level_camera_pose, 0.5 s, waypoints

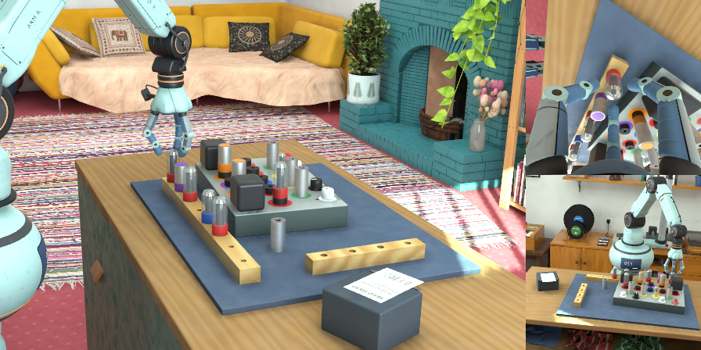R -204 524 1817, 0 100 0, 95 0 30, 47, tips 0 -31 146, 27 16 146, -27 16 146. Base. Camera 646, 0 31 95, 100 -1 0
R449631704500600500595500530047t500500500i500500500m500500500 B500500500

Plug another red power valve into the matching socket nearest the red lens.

R449637704500600501595499530047t500500499m500501499
